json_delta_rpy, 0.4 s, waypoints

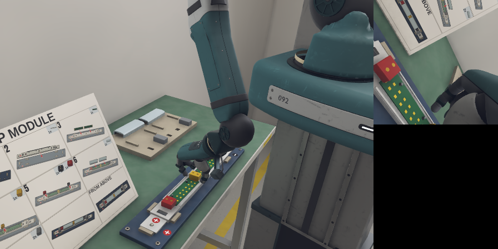R -12 -299 74, -35 -9 -93, 21 -98 1, 23, tips 15 20 124, 16 73 126, 6 44 74. Base. Camera 635 178 606, -70 -56 -43, -66 75 9

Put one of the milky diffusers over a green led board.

{"arm": {"position": {"x": -39.1, "y": -136.2, "z": 3.3}, "rotation": {"roll": -0.4, "pitch": 0.2, "yaw": -0.5}, "grip": 0.38, "thumb": {"thumb_x": 0.0, "thumb_y": -9.0, "thumb_z": 0.0}, "index": {"index_x": 0.0, "index_y": 9.0, "index_z": 0.0}, "middle": {"middle_x": -0.1, "middle_y": 0.2, "middle_z": 0.1}}, "base": {"forward": -0.1, "left": 0.0, "turn_left": 0.0}}
